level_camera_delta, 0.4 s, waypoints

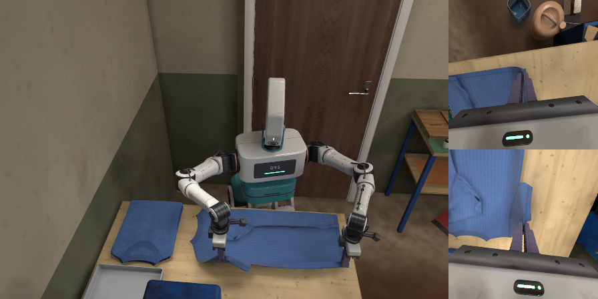R -42 1226 840, 0 100 0, -10 -1 -100, 5. L 468 1322 860, 0 100 -1, -10 -1 -100, 5. Base. Camera 1387, -2 63 78, 100 3 0

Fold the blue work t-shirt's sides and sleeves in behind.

R507469574501500500502 L503488526501500500501 B500500500
